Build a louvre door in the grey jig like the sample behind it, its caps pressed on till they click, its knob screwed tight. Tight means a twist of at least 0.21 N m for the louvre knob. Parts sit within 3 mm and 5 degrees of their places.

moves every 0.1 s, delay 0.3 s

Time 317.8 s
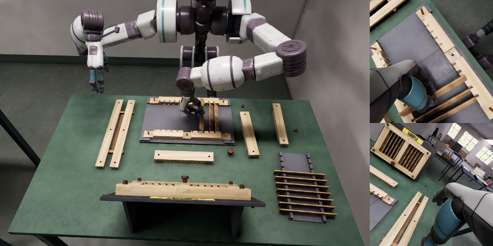C550 R405694481500600500497500400119t521486652i530630654m506630655e356711580 L520747479571570497570429497000t521453653i534432655m509432654e606654466

L501505502498500502500
L501505500498500501500
L500505500
L500504500499500500500
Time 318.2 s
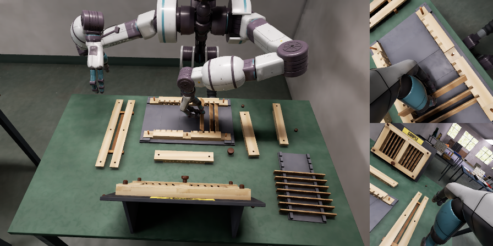C550 R405694481500600500497500400119t521486652i530630654m506630655e356711580 L520748479570571496571430498000t521453653i534432655m509432654e607654466

L501503501499501500500
L502502502498501500500
L502501503499501500500
L501501503
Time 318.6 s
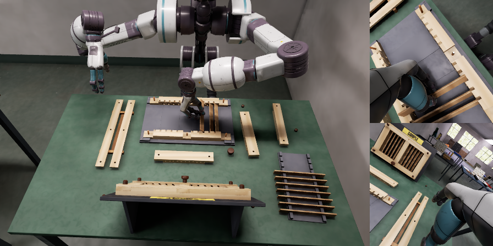C550 R405694481500600500497500400119t521486652i530630654m506630655e356711580 L520750479569572495572431500000t521453653i533432655m509432654e608655466

L501501502501500500500
L501502500502500500500
L501502500503500500500
L500502500
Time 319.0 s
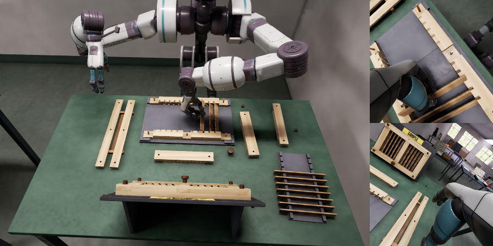C550 R405694481500600500497500400119t521486652i530630654m506630655e356711580 L521750480569572493572430500000t521453653i533432655m509432654e608655466

L500502500502500500500
L501503499
L504504499501499500500
L505504499501498500500
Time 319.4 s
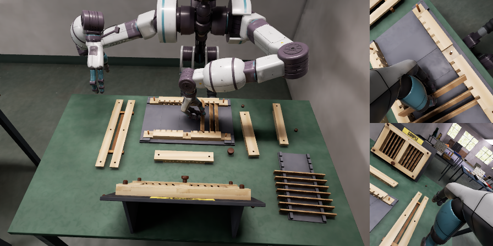C550 R405694481500600500497500400119t521486652i530630654m506630655e356711580 L521751480569572495572431498000t521453653i533432655m509432654e608657466

L504503499
hold
hold
hold
